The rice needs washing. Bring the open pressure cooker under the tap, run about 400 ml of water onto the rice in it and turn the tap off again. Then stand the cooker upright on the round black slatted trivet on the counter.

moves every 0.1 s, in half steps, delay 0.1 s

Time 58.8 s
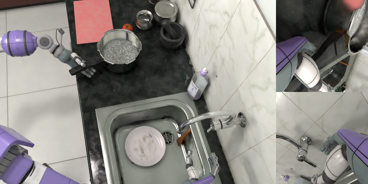C564 R563729302513521597599509485062t515508624i521585625m504585625r487586621e465750268 L452769412575485435465408481077t515500625i521407626m504407625r487407622e337744416

L428498562
L430486562
L434478559
L449474545
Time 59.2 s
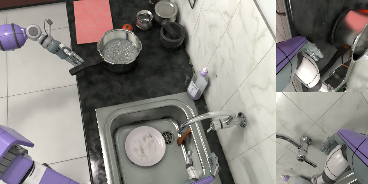C564 R563729302513521597599509485062t515508624i521585625m504585625r487586621e465750268 L437768425575485435465408481077t515500625i521407626m504407625r487406622e326744418

L465480531
L483490516
hold
hold
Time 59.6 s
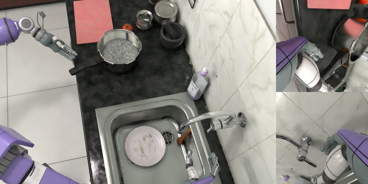C564 R563729302513521597599509485062t515508624i521585625m504585625r487586621e465750268 L431765431574485435465408481077t515500625i521407626m504407625r487406622e321742419

L500500498
hold
hold
L500500500
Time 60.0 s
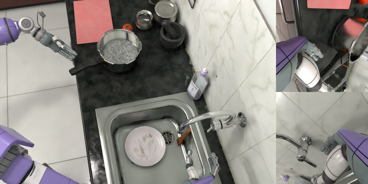C564 R563729302513521597599509485062t515508624i521585625m504585625r487586621e465750268 L431765430574485435465408482077t515500625i521407626m504407625r487406622e321742419

hold
hold
hold
hold
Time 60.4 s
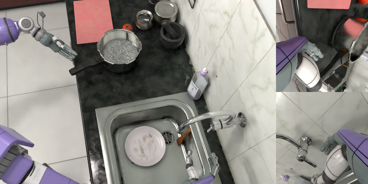C564 R563729302513521597598509485062t515508624i521585625m504585625r487586621e465750268 L431765430574485435465408482077t515500625i521407626m504407625r487406622e321742419

hold
hold
hold
hold
